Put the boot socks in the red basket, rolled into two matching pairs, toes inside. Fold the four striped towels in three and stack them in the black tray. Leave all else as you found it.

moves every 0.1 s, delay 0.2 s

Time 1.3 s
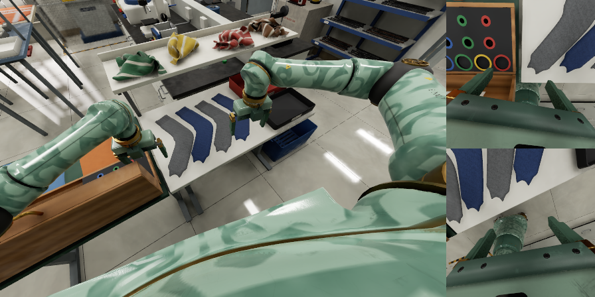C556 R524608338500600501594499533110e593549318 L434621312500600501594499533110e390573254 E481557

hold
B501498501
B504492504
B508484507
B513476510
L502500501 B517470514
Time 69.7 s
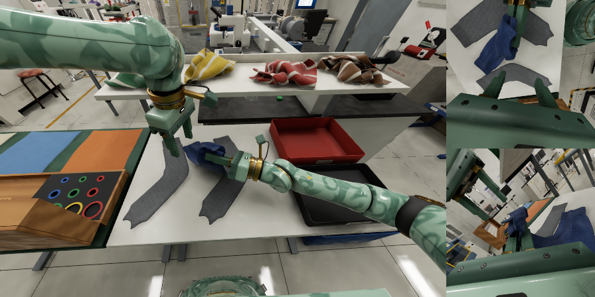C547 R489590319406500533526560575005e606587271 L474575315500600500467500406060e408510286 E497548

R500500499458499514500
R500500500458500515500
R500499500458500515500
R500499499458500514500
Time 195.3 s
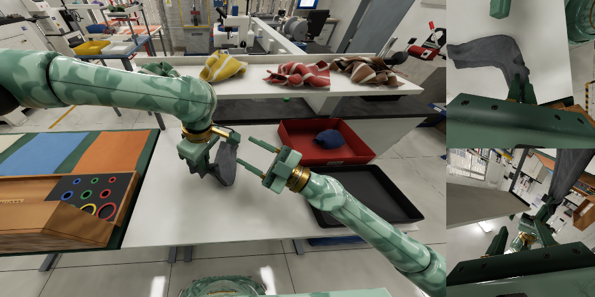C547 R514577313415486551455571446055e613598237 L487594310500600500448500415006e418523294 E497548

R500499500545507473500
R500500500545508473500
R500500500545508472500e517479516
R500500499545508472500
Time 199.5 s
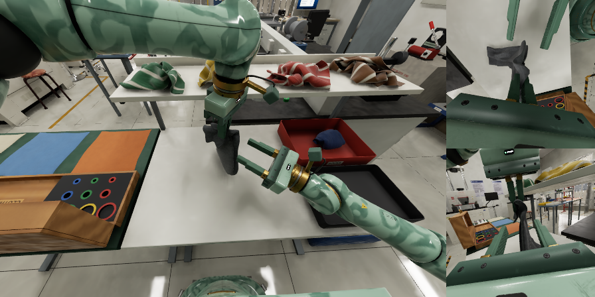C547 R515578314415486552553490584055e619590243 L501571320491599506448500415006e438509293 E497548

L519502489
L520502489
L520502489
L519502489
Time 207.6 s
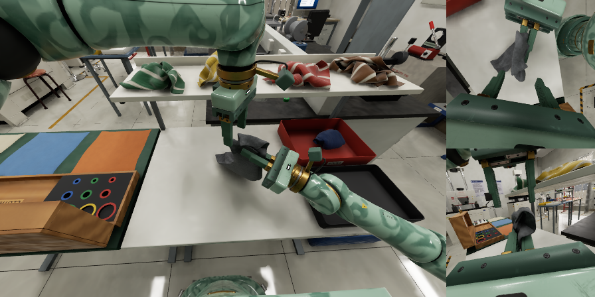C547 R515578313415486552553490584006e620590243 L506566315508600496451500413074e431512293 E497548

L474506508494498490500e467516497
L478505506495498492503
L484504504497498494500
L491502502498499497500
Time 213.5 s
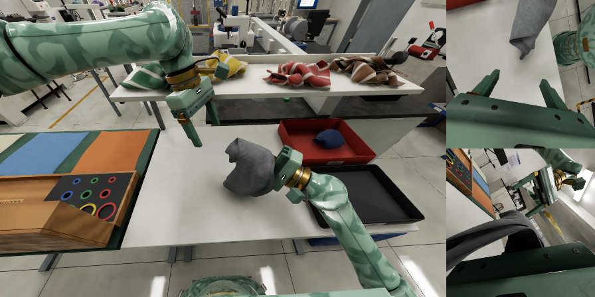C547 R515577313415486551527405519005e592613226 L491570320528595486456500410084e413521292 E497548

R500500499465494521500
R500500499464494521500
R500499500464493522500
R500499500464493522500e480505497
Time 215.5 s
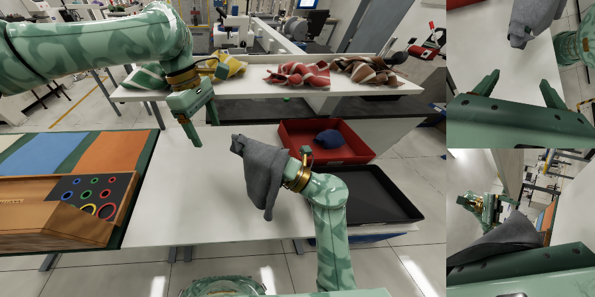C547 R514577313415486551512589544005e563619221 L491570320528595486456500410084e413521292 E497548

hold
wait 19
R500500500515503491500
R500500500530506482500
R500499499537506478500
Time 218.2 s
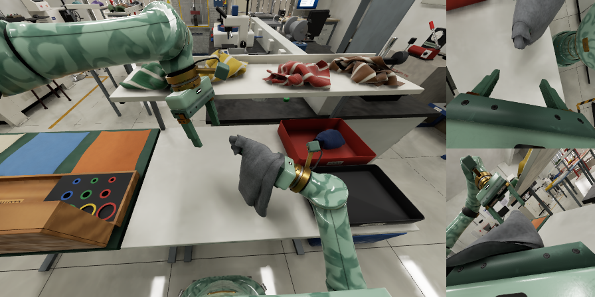C547 R514577313415486551541544580005e570618222 L491570320528595486456500410084e413521292 E497548

R500500499537506478500
R500499499538506478500
R500499500538507477500
R500499500538507477500
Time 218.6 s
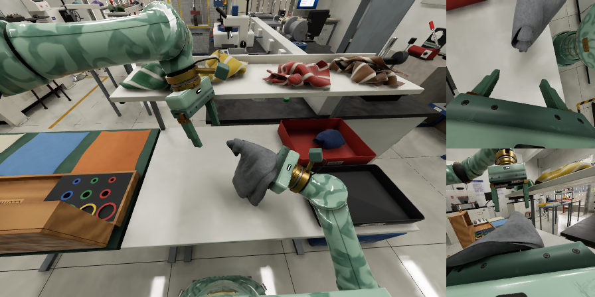C547 R514577313415486551553473580005e580617223 L491570320528595486456500410084e413521292 E497548

R500499499538507477500
R500500499538507477500
R500500499538506477500
R500499500538506477500
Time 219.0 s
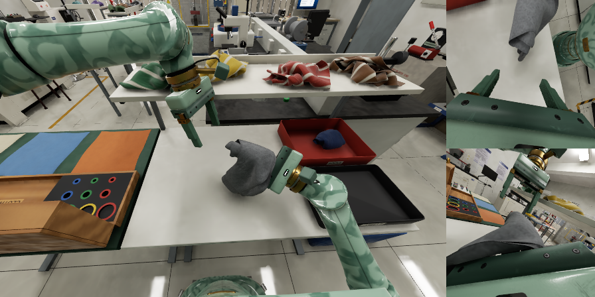C547 R514577313416486552543425551005e585615224 L491570320528595486456500410084e413521292 E497548

R500499500538507477500
R500499499538507478500
R500500499538506477500
R500500500538506477500
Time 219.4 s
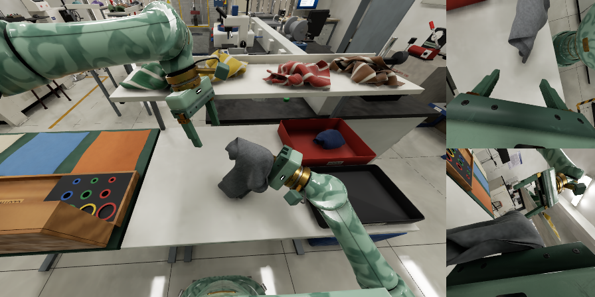C547 R514577313415486552515401498005e592613226 L491570320528595486456500410084e413521292 E497548

R500499500538507477500
R500499499538507478500
R500500499538506477500
R500500500538506477500
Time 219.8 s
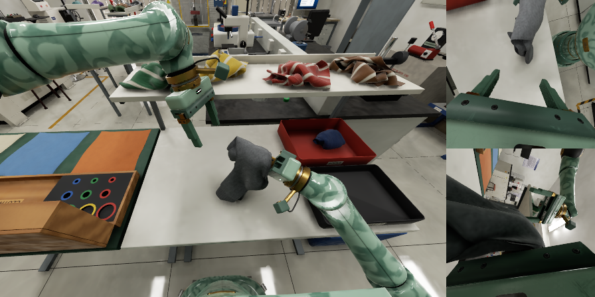C547 R514577313415486552481418446005e598610228 L491570320528595486456500410084e413521292 E497548

R500499500538506478500
R500499499538507478500
R499500499538507477500
R499500499538507477500
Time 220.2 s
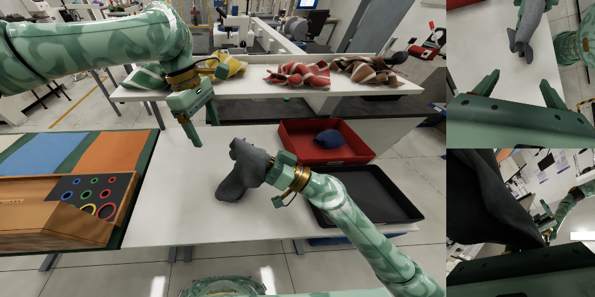C547 R515577314415486551455468417005e604606231 L491570320528595486456500410084e413521292 E497548

R500499500538506477500
R500499500538506477500
R500500499538506477500
R500499499538507477500
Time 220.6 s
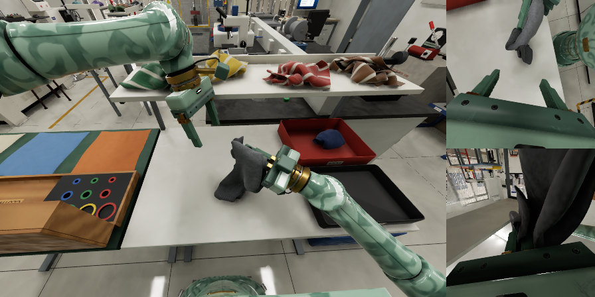C547 R514577314415486551448540424005e609602234 L491570320528595486456500410084e413521292 E497548

R500499499536506479500
R500499499523504486500
R500500500
hold
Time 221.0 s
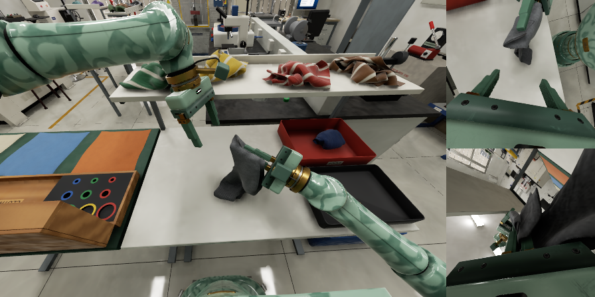C547 R514577313415486551461581457005e613599236 L491570320528595486456500410084e413521292 E497548

hold
hold
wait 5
R500501500500499499500
R501503500499499498500e502498502
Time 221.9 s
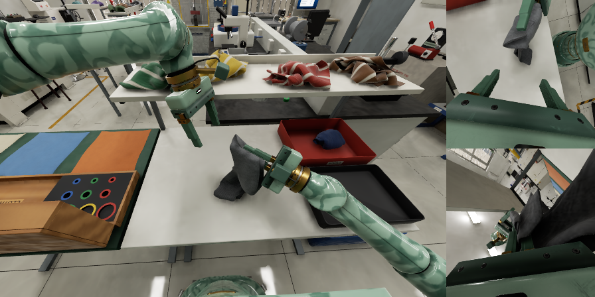C547 R515577314415486552461582458005e613599237 L491570320528595486456500410084e413521292 E497548

R502506501497498495500e504495504
R503508502495497493500
R503509503494496492500
R504510503494496491500
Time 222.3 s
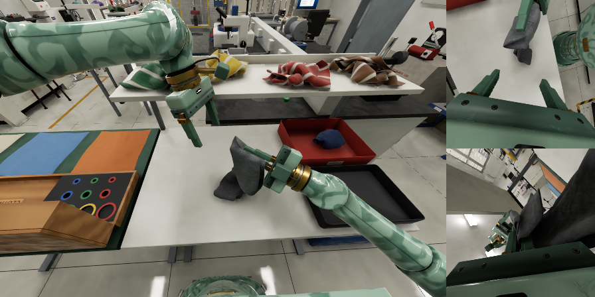C547 R515579314414492550466582454005e614598237 L491570320528595486456500410084e413521292 E497548

R504511503495496491500
R504510503495496492500
R502507502496497494500
R501504500497498496500
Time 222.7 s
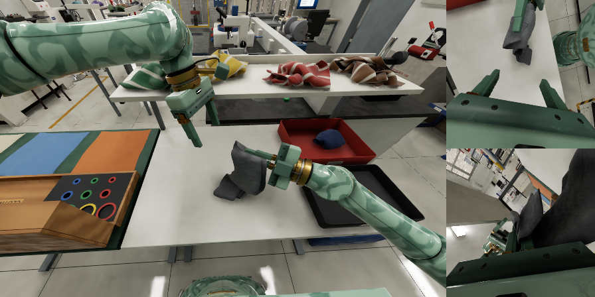C547 R517584316411507545479581446005e617593241 L491570320528595486456500410084e413521292 E497548

R501502500
hold
hold
hold
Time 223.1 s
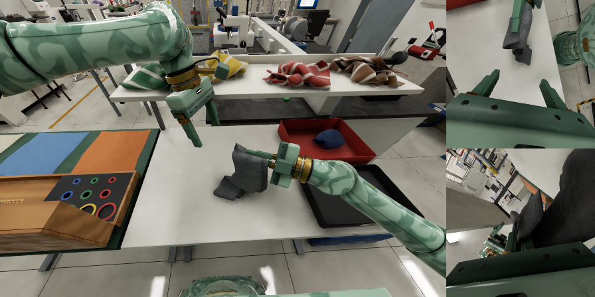C547 R517586316410513543484580442005e619591244 L491570320528595486456500410084e413521292 E497548

hold
hold
R499499499e504494504
Re512482510
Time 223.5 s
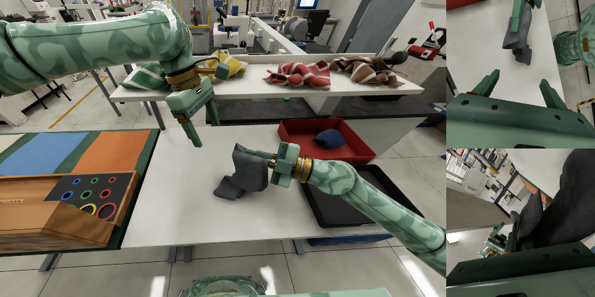C547 R517586316410512543484580442005e619591244 L491570320528595486456500410084e413521292 E497548

R499500499e516471516
Re516468517
Re513470517
Re510472516
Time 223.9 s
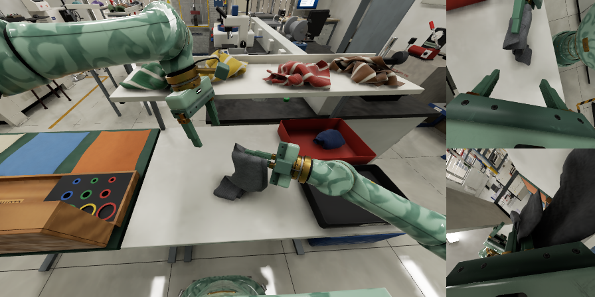C547 R517586316411512543483580443005e623584248 L491570320528595486456500410084e413521292 E497548

Re507475514
hold
Re503486508
hold
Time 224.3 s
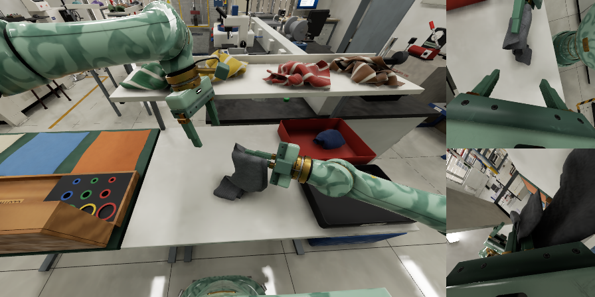C547 R517586316411512543483580443005e627573254 L491570320528595486456500410084e413521292 E497548

hold
hold
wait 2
R499494500503500502500
R499488500506500503500
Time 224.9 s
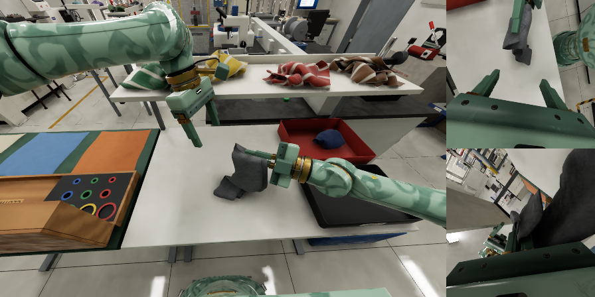C547 R517586316410512543483580443005e628569256 L491570320528595486456500410084e413521292 E497548

R500487500507500504500
R500488500506500504500
R500492502504501502500
R501496504502502501500
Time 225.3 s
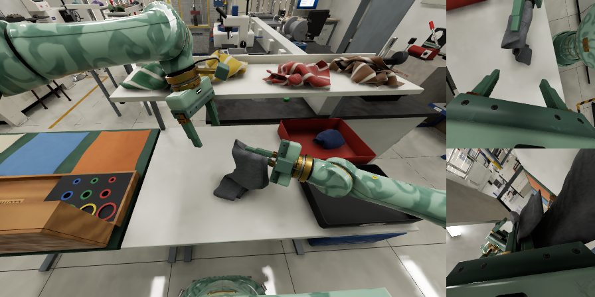C547 R517582316410506543480583448005e628569256 L491570320528595486456500410084e413521292 E497548

R502499504500502500500
R502501503500502499500
hold
hold
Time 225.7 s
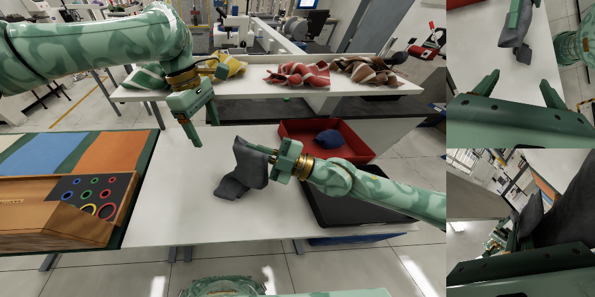C547 R518580318411502545477584451005e627571255 L491570320528595486456500410084e413521292 E497548

hold
hold
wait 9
R502487503506502504500
R504477506512504506500
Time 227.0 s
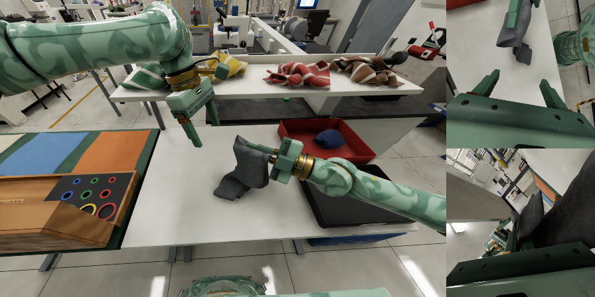C547 R518580318411503546477584451005e627573254 L491570320528595486456500410084e413521292 E497548

R504483508510506504500
R506496511504507500500
R507509510499507496500
R505515506496504494500
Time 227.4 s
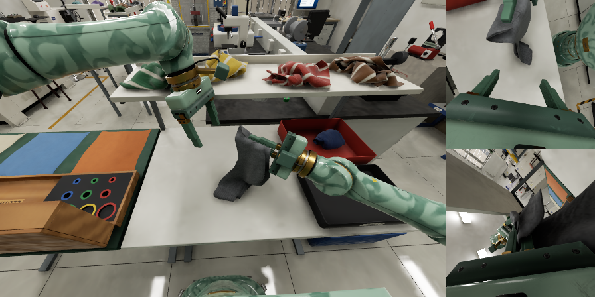C547 R519574321414493551471588463005e625578251 L491570320528595486456500410084e413521292 E497548

R498515495493498495500e500501499
R492512487490493498500e508483510
R493507489479494508500e506488507
R498502495468498517500e499502499
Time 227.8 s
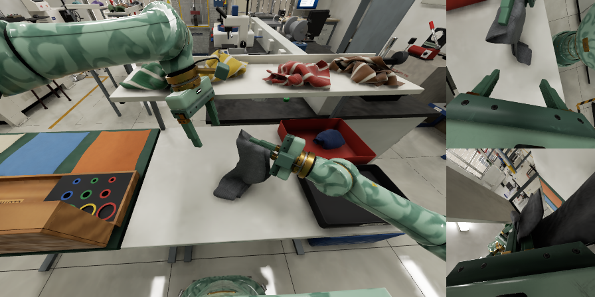C547 R520580321415503553476587457005e622585247 L491570320528595486456500410084e413521292 E497548

R500499498462501521500
R500499499461502522500
R500499500461502522500
R500500500461502522500
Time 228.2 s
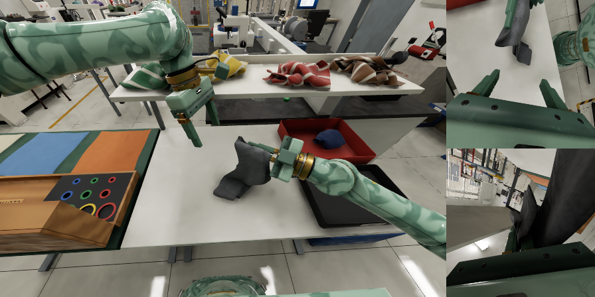C547 R519581319413505549460550424005e623584247 L491570320528595486456500410084e413521292 E497548

R500500500460502522500
R500500500460502522500
R500499500461502522500e489512493
R500499499461502522500
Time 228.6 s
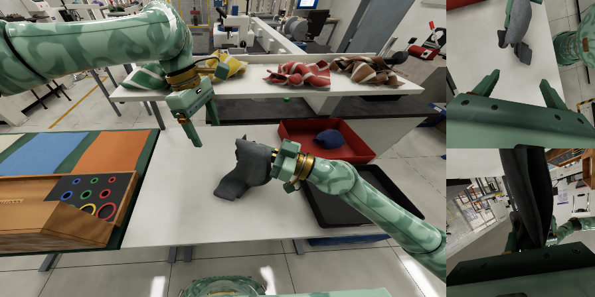C547 R519581320413505549451478415005e616594243 L491570320528595486456500410084e413521292 E497548

R500500499461502522500
R501500500460502522500
R501500500460502522500
R500499500460502522500
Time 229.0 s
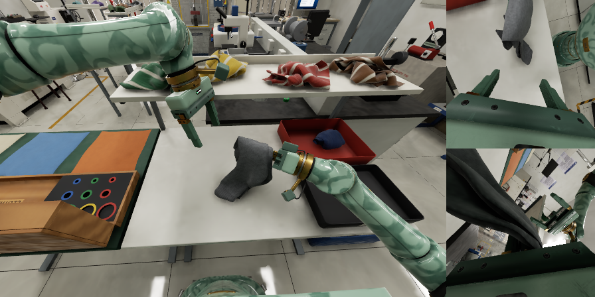C547 R519581320413505549463429440005e612598240 L491570320528595486456500410084e413522292 E497548

R500499499461502522500
R500499499461502522500
R500500499461502522500
R500500500461502522500
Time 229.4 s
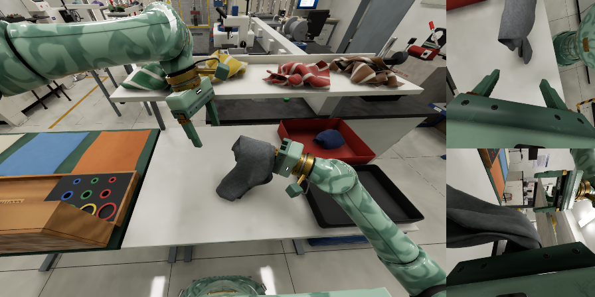C547 R519581320413505549490401493005e606604238 L491570320528595486456500410084e413521292 E497548

R500499500460501522500
R499499500463501521500
R500499500476501513500
R500500499
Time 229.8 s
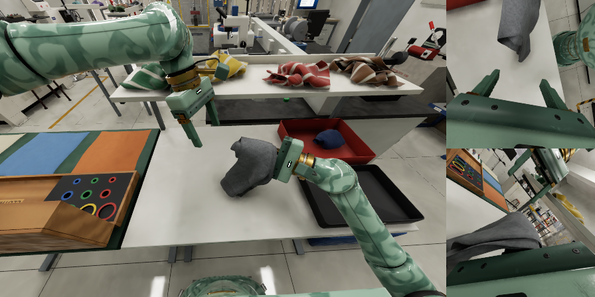C547 R519581320413505549525418552005e597610235 L491570320528595486456500410084e413521292 E497548

hold
R500500499500500501500
R500499500
hold
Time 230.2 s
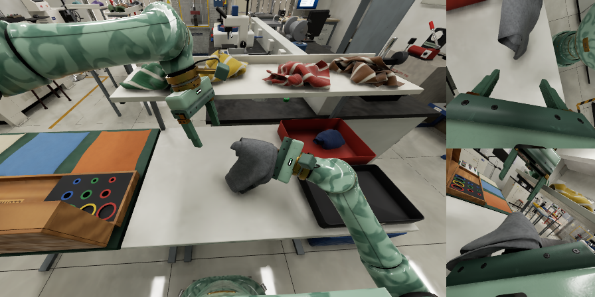C547 R519581320413505549529424558005e596610235 L491570320528595486456500410084e413521292 E497548

hold
hold
hold
hold
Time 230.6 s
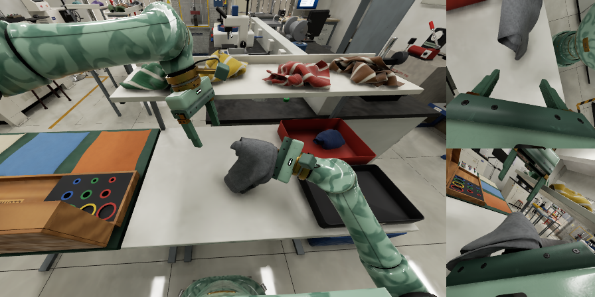C547 R519581320413504549529424558005e596610235 L491570320528595486456500410084e413521292 E497548

hold
hold
hold
hold
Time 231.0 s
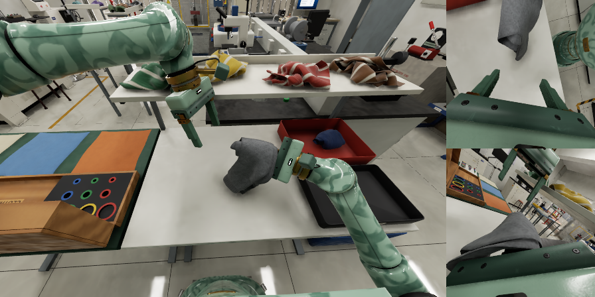C547 R519581320413504549529424558005e596610235 L491570320528595486456500410084e413521292 E497548

hold
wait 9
R498498497500499501500
R497495493501497502500
R495492490501494503500
